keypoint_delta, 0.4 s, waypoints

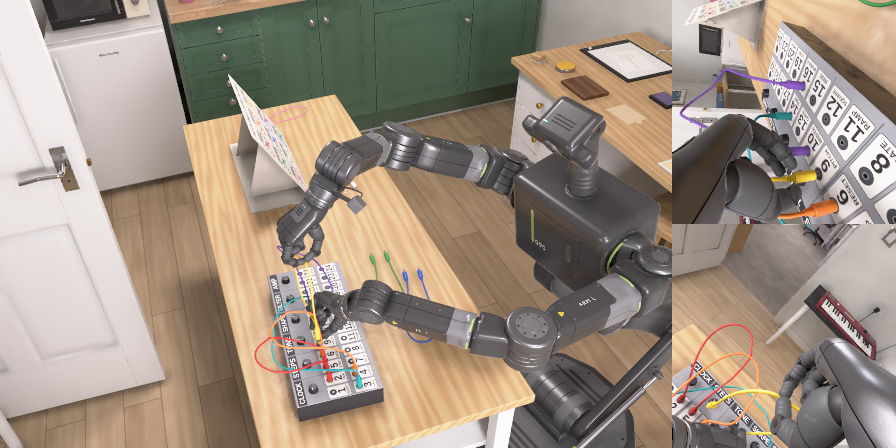R -124 891 976, 0 100 0, -88 0 -48, 0, tips 18 40 106, 19 52 108, 7 45 62, -10 43 56, -22 42 51. L -112 1116 992, -58 80 -14, 23 0 -97, 15, tips 15 -31 125, 23 -61 126, 6 -62 125, -10 -40 63, -21 -39 58. Base. Camera 1213, -4 63 78, 100 6 0

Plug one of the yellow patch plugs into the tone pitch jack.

R500500500504500502496500498t503520485i504481485m500499501r499499500l501500500 L500500500501500496499500505t499500500i500500500m500497501r500500503l500500501 B500500500
